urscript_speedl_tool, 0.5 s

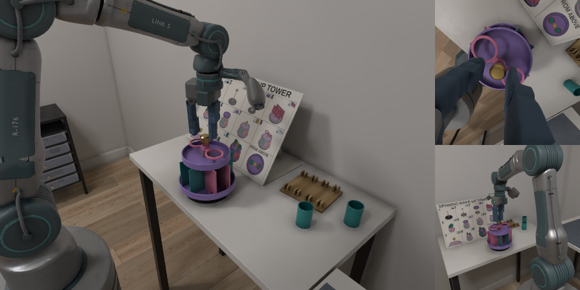R -26 378 735, -1 100 1, 92 1 -38, 38. Base. Camera 1370, -1 49 87, 100 2 0

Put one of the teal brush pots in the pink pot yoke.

speedl(in_tool([-0.016, 0.152, -0.006, -0.05, -0.19, -0.96]), a=5)
rq_move(118)
set_base([0.000, 0.000, 0.000])
